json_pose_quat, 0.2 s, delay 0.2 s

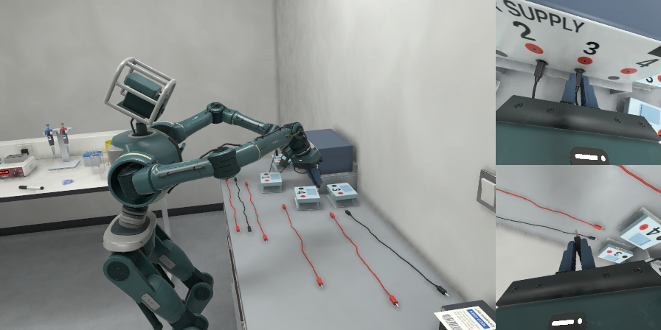R 655 -77 195, 40 3 -92, -60 77 -24, 11. L 663 356 118, 70 9 -71, 14 -99 1, 11. Base. Camera 461 -1428 765, -4 94 -34, 100 1 -6
{"right": {"position": [0.655, -0.077, 0.195], "rotation": [0.197, -0.337, 0.919, -0.057], "gripper": 0.011}, "left": {"position": [0.663, 0.356, 0.118], "rotation": [0.023, -0.923, -0.067, -0.379], "gripper": 0.011}, "base": [0.000, 0.000, 0.000]}

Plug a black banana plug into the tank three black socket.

{"right": {"position": [0.656, -0.077, 0.194], "rotation": [0.196, -0.337, 0.919, -0.056], "gripper": 0.000}, "left": {"position": [0.679, 0.359, 0.120], "rotation": [0.025, -0.918, -0.067, -0.391], "gripper": 0.000}}
